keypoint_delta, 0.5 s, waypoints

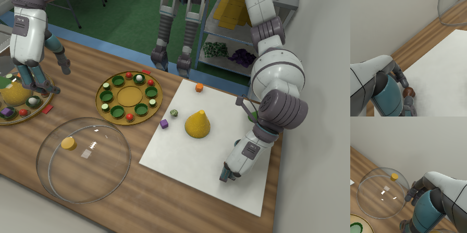R -315 388 340, 0 100 0, -27 0 -96, 48, tips 21 24 153, 34 92 155, 9 92 154. L 195 591 151, 0 100 0, 54 0 84, 11, tips 24 -34 134, 26 -78 135, 8 -54 85. Base. Camera 624, 2 87 50, 100 -3 0

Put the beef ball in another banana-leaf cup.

R500500501501500504498500495t500500500i500500499m500500500 L400468546496500491504500513t500493498i501507497m500499494 B500500500
